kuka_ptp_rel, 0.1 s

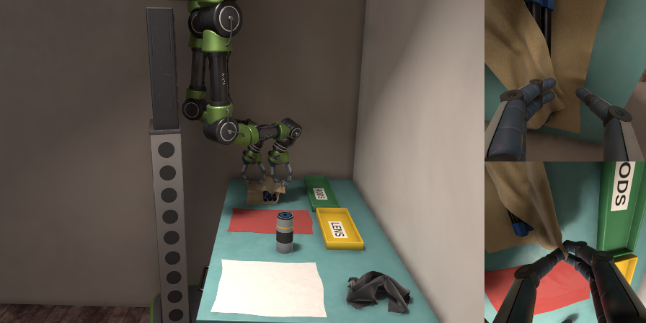R joints -25 -6 95 18 -109 43, 370 -70 900, 22 -5 -97, 94 -25 22, 0, tips 0 -7 146, 12 5 147, -12 4 148. L joints -26 -15 95 8 -112 15, 283 110 855, 11 -3 -99, -97 20 -12, 30, tips 0 24 145, 12 -22 147, -12 -23 147. Torso joints 812. Base. Camera -136 -1674 1491, 19 94 -28, 98 -20 -1

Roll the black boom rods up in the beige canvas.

L: GRIP(30.1)
